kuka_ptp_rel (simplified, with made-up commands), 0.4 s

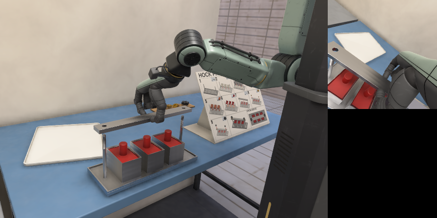R joints -98 -6 112 -36 -92 66, 139 403 165, 1 1 -100, 90 44 1, 17, tips 23 31 130, 23 80 131, 8 54 76, -14 52 67. Torso joints 830. Base. Camera -546 529 448, 91 -23 -33, -22 -97 6

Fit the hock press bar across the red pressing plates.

PTP_REL {A1 -0.13, A2 -0.10, A3 -1.11, A4 -0.03, A5 0.91, A6 0.80}
GRIP(1.8)
